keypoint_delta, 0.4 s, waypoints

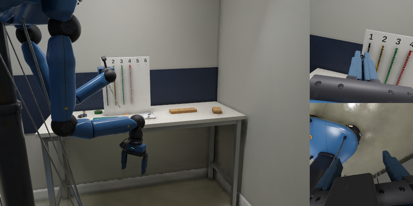R -113 556 1024, -10 99 -11, 92 5 -39, 94. L -339 122 1556, -36 -12 93, 93 2 36, 8. Base. Camera 1283, 0 23 97, 100 2 0

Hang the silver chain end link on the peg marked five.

R500500500 L628490584519510505531513515 B500500500
